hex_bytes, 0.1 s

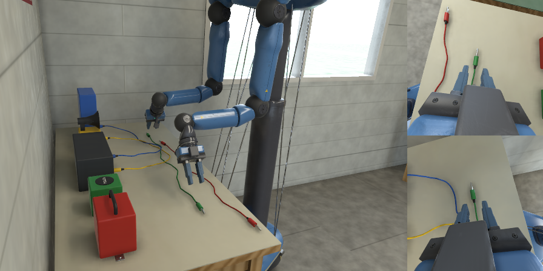R -251 523 1600, -25 78 57, 92 1 39, 32. L -1 521 992, 25 77 -59, -92 0 -39, 31. Base. Camera 1405, 2 33 94, 100 -5 0

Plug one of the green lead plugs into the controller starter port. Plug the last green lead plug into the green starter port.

80D7ED86D800800800A89801804864800800800AA3800800800
